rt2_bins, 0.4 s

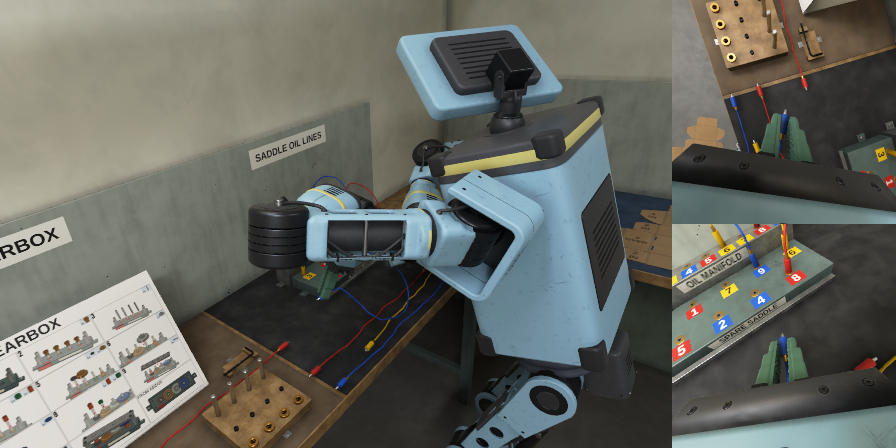R 402 -55 52, 69 -32 -65, -43 -90 0, 11. L 354 304 173, 20 36 -91, 86 -50 -1, 11. Base. Camera -239 915 760, 59 -67 -44, -77 -63 -8

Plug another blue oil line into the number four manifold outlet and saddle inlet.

0 124 130 135 133 138 128 255 128 128 128 128 128 128 254 128 128 128
